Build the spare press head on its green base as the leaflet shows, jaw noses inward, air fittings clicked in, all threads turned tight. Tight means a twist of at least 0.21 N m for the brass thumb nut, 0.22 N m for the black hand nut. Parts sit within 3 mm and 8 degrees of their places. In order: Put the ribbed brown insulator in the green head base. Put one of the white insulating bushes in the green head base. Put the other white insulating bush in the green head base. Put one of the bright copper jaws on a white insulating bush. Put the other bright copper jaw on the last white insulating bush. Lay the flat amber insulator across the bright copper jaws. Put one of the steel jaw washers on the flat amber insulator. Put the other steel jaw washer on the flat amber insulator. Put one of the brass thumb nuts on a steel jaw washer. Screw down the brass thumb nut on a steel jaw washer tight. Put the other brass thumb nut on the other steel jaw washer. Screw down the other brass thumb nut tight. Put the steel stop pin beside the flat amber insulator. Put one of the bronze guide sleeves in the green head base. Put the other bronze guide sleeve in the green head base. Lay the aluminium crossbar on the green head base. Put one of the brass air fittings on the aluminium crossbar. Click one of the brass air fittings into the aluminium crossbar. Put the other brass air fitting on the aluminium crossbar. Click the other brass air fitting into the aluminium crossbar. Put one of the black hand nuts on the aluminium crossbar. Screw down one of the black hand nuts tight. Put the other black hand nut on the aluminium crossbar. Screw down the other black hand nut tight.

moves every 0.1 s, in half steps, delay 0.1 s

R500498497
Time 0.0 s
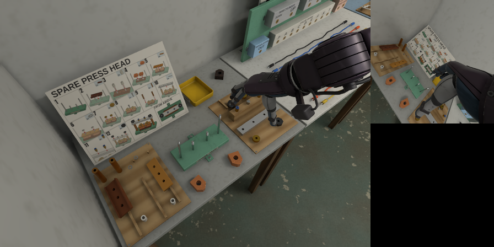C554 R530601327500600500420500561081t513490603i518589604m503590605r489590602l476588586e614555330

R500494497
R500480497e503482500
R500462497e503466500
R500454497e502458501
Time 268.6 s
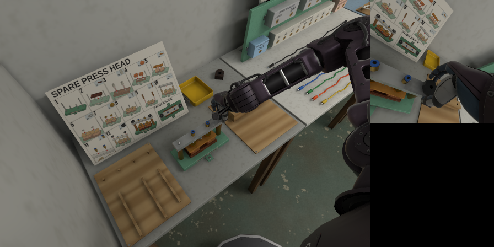C554 R519652365501600500465500594044t512511604i520568605m505568605r492534551l481533546e587579353

R491502514500500503500l501499502
R483504517r500501503
R479502513r500500502l500500501
R474500515l500500501
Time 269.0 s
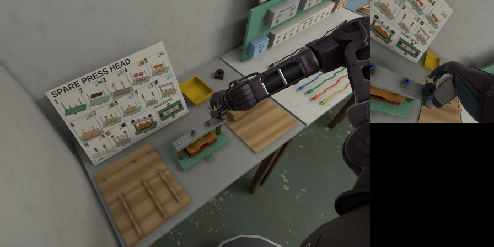C554 R517653367500600500465500594047t512508604i520568605m505568605r491535553l482532548e586579354

R473500520t502507500r500499501
R480500525t502510500l500500501
R490500531t500513500
R506500531t498513500l500501501
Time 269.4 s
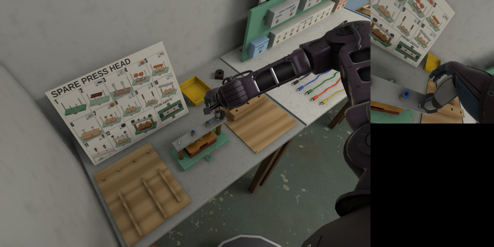C554 R512653371500600500465500594052t515503604i520568605m505568605r492534555l482532549e583582354

R518500528t495511499
R527500517t493507499
R533500504t491501499
R533500491t492497500
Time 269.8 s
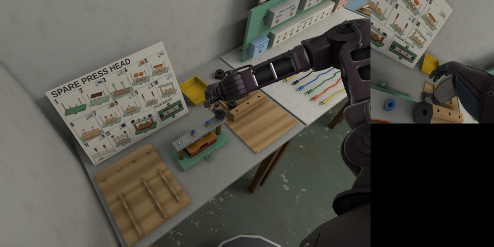C554 R514653376499600500466500594036t517519604i520568605m505568605r492534555l482533550e585580354

R528500479t494493501
R519500471t496490501
R507502467t499488501
R494502466t502487501
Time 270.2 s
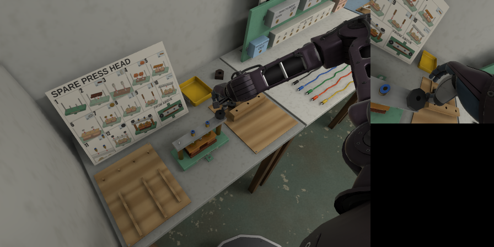C554 R520653374499600500466500594034t507521603i520568605m505568605r492534555l482533550e588577353

R484502469t505488501
R475500477t508491501
R466500488t511496501
R466500500t511501501
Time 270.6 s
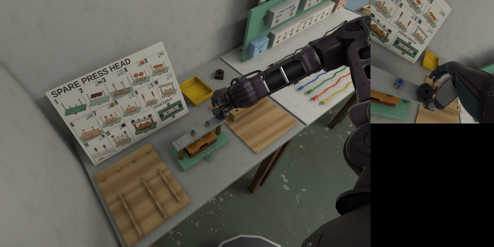C554 R518653369500600500465500594050t505505604i520568605m505568605r492534555l482533550e587579353

R471500513t509505501
R481500523t506508501
R491500529t503510501
R505500528t500512500
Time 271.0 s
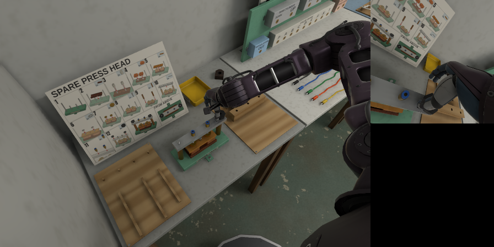C554 R512653371500600500465500594054t517502604i520568605m505568605r492534555l482533550e583582354

R516500524t497511500
R526500516t495509500
R532500506t493504500
R532500493t491500500
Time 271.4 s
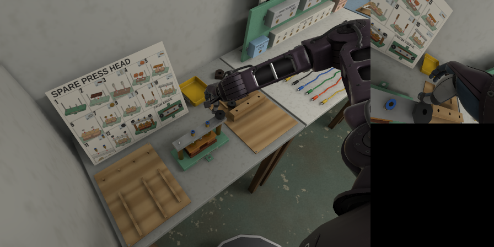C554 R514653376499600500466500594040t521516604i520568605m505568605r492534555l482533550e585580354

R529502480t490495500
R521502471t491491500
R509502464t493487500
R497502463t498484501
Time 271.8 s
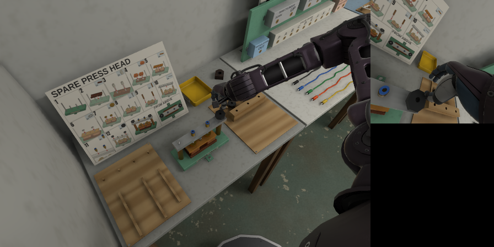C554 R519653375499600500466499594032t510523603i520568605m505568605r492534555l482533550e588577353

R484502466t502485501
R474500475t506488501
R466500488t509494501
R467500502t511499501
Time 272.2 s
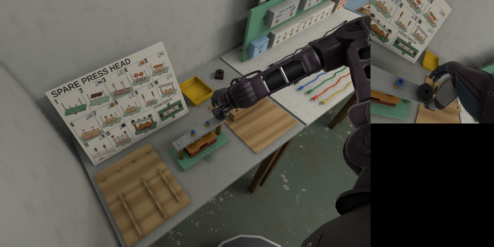C554 R518653369500600500465500594050t504506603i520568605m505568605r492534555l482533550e587579353

R471500513t511504501
R481500523t508507501
R491500529t504510500
R503500528t501512500
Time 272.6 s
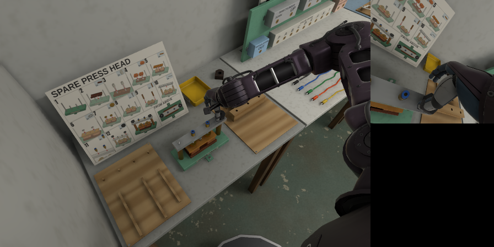C554 R512653371500600500465500594055t516500604i520568605m505568605r492534555l482533550e583582354

R515498526t497513500
R526500516t495511500
R533500507
R535502492t492501500
